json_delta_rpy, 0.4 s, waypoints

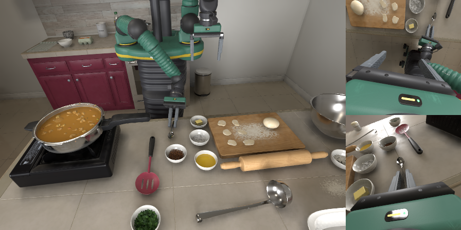R 549 123 17, 82 -6 -57, -8 -100 0, 17. L 395 279 301, 0 0 -100, 0 -100 0, 110. Base. Camera 1267 225 626, -79 -11 -60, -9 99 -5

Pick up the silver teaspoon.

{"right": {"position": {"x": -0.2, "y": 0.7, "z": -1.0}, "rotation": {"roll": -0.1, "pitch": 0.1, "yaw": 3.5}}, "left": {"position": {"x": -0.1, "y": 0.1, "z": 0.0}, "rotation": {"roll": 0.1, "pitch": -0.1, "yaw": 0.0}}}
